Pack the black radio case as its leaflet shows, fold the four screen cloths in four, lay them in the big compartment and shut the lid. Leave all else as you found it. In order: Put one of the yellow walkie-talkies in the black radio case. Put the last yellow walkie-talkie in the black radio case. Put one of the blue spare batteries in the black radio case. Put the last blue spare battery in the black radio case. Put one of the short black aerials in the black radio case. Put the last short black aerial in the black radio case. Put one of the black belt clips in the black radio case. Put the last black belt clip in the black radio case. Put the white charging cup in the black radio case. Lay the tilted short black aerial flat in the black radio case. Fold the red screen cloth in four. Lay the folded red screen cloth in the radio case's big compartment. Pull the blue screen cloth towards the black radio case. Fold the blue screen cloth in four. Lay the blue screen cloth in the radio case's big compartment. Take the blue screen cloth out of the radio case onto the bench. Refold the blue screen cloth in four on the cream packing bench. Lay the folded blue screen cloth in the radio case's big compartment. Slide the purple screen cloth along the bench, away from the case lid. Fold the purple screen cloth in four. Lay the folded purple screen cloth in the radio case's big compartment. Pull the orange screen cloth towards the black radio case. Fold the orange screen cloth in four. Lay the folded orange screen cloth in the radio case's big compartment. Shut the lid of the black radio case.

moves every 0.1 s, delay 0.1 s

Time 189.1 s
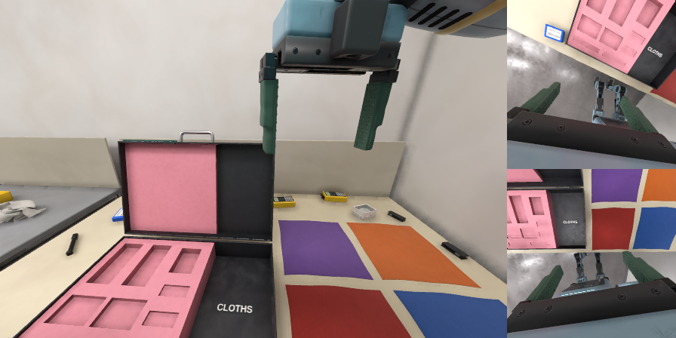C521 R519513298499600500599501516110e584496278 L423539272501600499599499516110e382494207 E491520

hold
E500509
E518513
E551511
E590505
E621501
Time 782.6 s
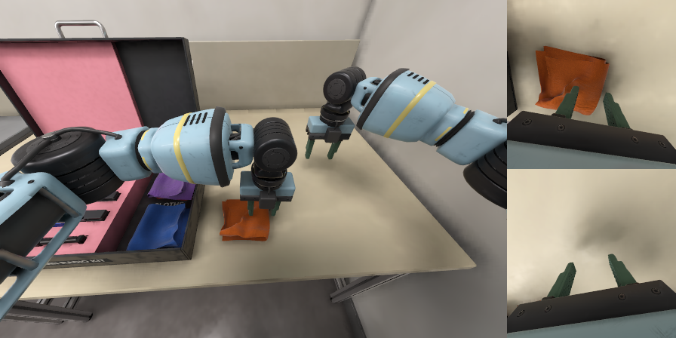C545 R552589352500600500600500498061e597542289 L505602306494600500600506501046e432548296 E500545

hold
L500502500
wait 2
L500501500
L500502500
L499503500
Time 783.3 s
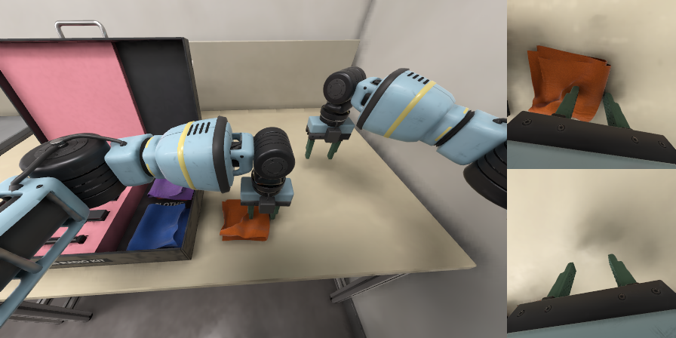C545 R552589352500600500600500498061e597542289 L505604306494600500600506501046e432549296 E500545

L499503500
L500504500
L500504500
L500503500
L500503500
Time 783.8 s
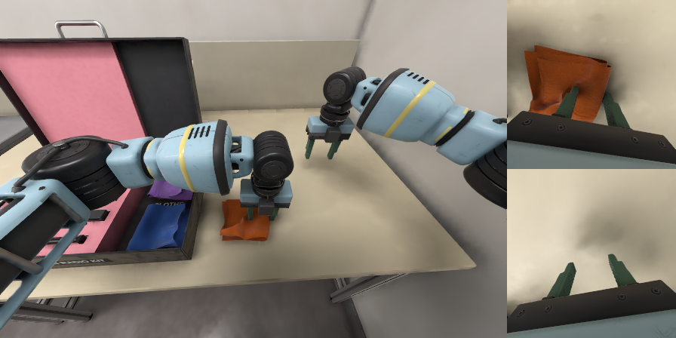C545 R552589352500600500600500498061e597542289 L505606306494600500600506501046e431550296 E500545

L500504500500500500495
hold
L500503500500500499497
L501503500500500499490
L501503500500500499496
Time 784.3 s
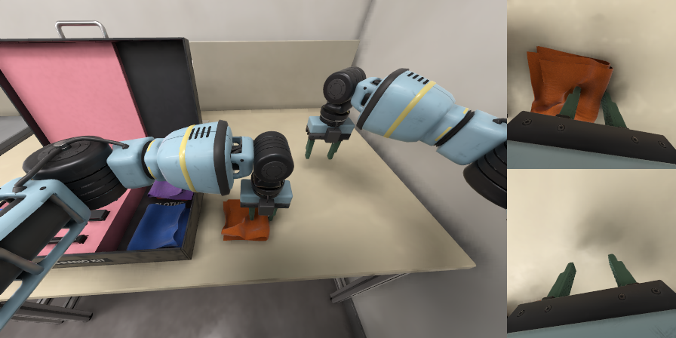C545 R552589352500600500600500498061e597542290 L505606306494600500600506501033e431550296 E500545

L501504500500500500504
hold
L499503500
L499503500499500499493
hold
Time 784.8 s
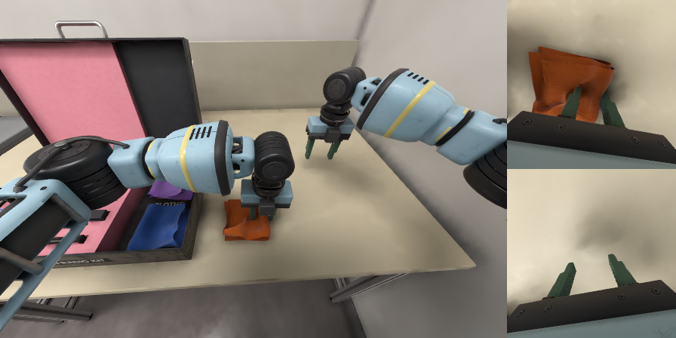C545 R552589352500600500600500498061e597542290 L505606306494600500600506501036e432550296 E500545

hold
hold
L501503500500500500496
hold
hold
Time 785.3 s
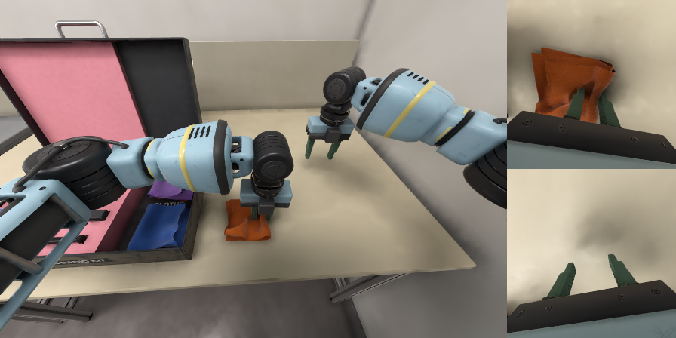C545 R552589352500600500600500498061e597542290 L505606306494600500600506501026e432550296 E500545

hold
L500503499500500499494
hold
hold
hold
L500503500500500500494
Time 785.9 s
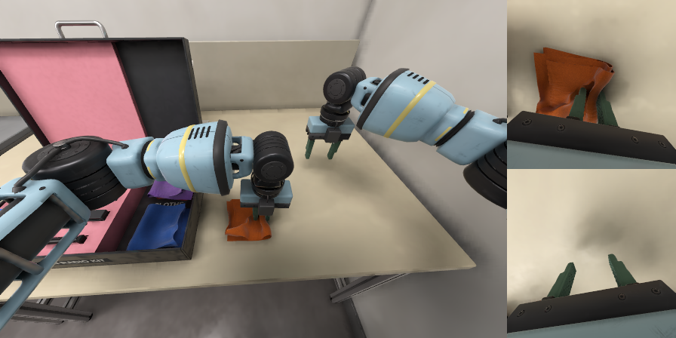C545 R552589352500600500600500498061e597542289 L505606306494600500600506501020e432550296 E500545

hold
L500504500
hold
L500503500499500499492
L500503500499500499492
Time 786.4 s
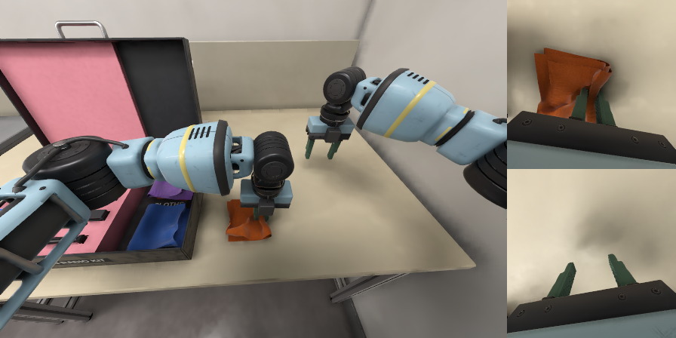C545 R552589352500600500600500498061e597542290 L505606306494600500600506501013e432550296 E500545

L500504500500500500494
L500503500500500500494
L500503500500500500494
hold
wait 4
L499496500
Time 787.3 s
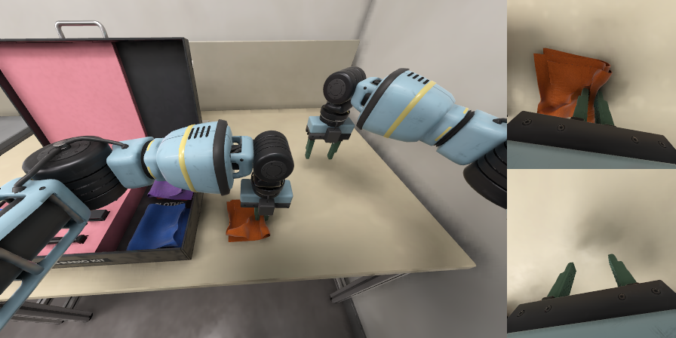C545 R552589352500600500600500498061e597542290 L505606306494600500600506501012e432550296 E500545

L497490500
L495483500500500500495
L494477499
L492473499
L489472499
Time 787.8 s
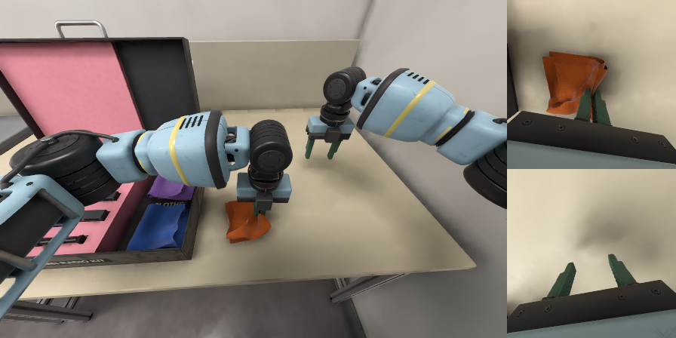C545 R552589352500600500600500498061e597542289 L503597306495600500600505501006e429545296 E500545

L488472499
L487472499500500500490
L487473499500500499500e488485498
L486474498500500499500e484477496
L486474498500500498500e482472494
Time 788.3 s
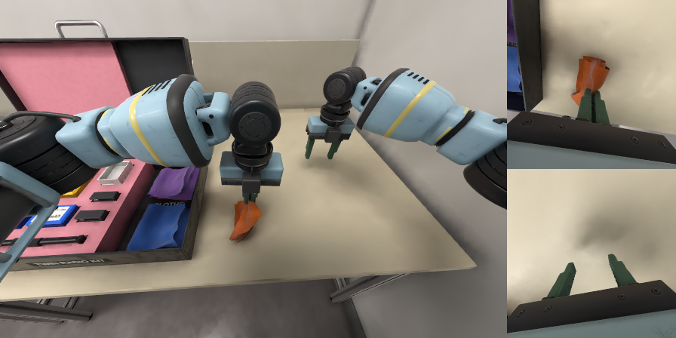C545 R552589352500600500600500498061e597542289 L496582305496600500600504501004e422536295 E500545

L486473498500500498500e483478494
L486474498499500498500e486485494
L486475498499499498500e484489494
L486477499e487488494
L487480498500500499500e487486493
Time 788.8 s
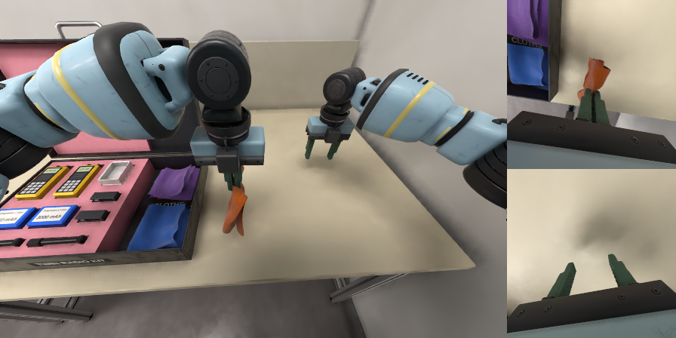C545 R552590352500600500600500498061e597543289 L489568304500600500600500502004e413528291 E500545

L491483499e490483493
L493488499e495487495
L496494500e497493497
hold
hold
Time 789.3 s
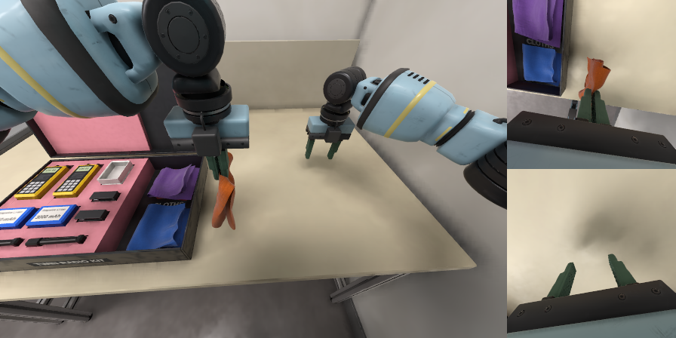C545 R552589352500600500600500498061e597542289 L485561303500600500600500502004e410522289 E500545

hold
hold
hold
hold
hold
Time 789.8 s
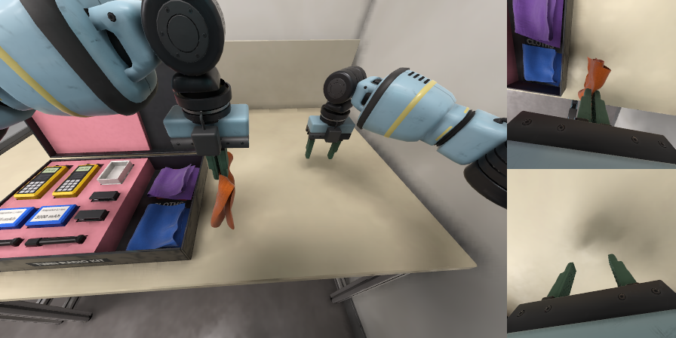C545 R552589352500600500600500498061e597542289 L485561304500600500600500502004e410522289 E500545

hold
hold
hold
hold
hold
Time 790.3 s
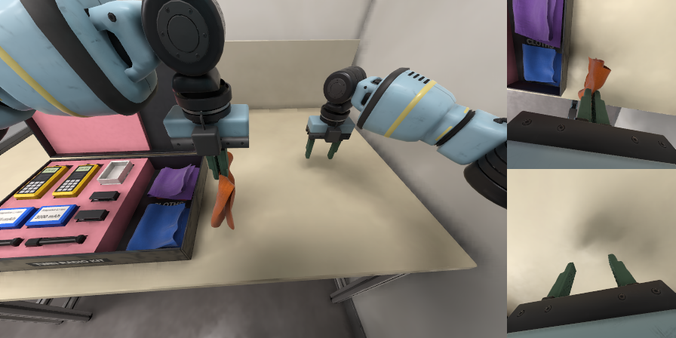C545 R552589352500600500600500498061e597542289 L485561304500600500600500502004e410522289 E500545

hold
L493499499
L485498498
L476497498
L471496498500499501500
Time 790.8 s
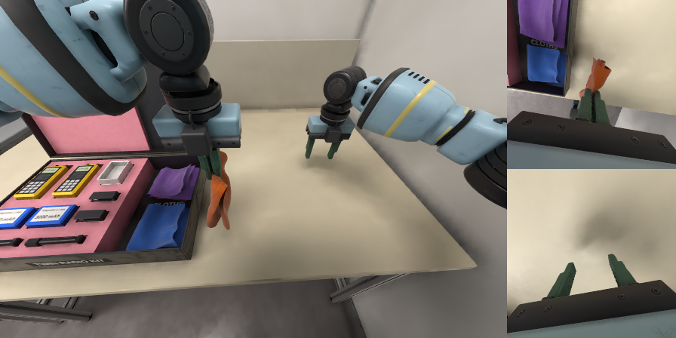C545 R552589352500600500600500498061e597542289 L479561303500600500600500502004e405522287 E500545

L467496497
L466496497e471499484
L465497497500500502500e472492481
L465498497500499503500e474491480
L464499497499499504500e475497481
